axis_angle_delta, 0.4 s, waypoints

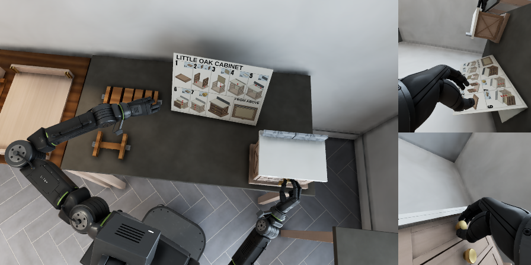R 531 -341 1051, 91 41 0, 32 -70 64, 14, tips 11 24 104, 20 50 105, 5 51 105, -9 36 47, -18 35 43. L 519 268 1121, 71 1 -71, -36 86 -35, 28, tips 13 -19 104, 20 -59 105, 5 -60 106, -8 -34 55, -18 -33 50. Base. Camera 212 -110 2087, 29 16 -94, 50 -87 1

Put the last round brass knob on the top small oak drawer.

right position: 0.1 0.2 -0.1; rotation: 0.91 0.42 0.01 9.0; gripper: 0.0; thumb: 0.4 1.3 -0.4; index: -0.1 -0.5 -0.2; middle: 0.0 -0.6 -0.3; ring: 0.0 -0.1 0.0; little: 0.1 -0.1 0.1
left position: 0.1 0.1 -0.1; rotation: -0.94 -0.08 -0.32 0.1; thumb: 0.0 0.1 0.0; middle: 0.0 -0.1 0.0; ring: 0.0 -0.1 0.0; little: 0.1 0.0 -0.1
base: 0.0 0.0 0.0
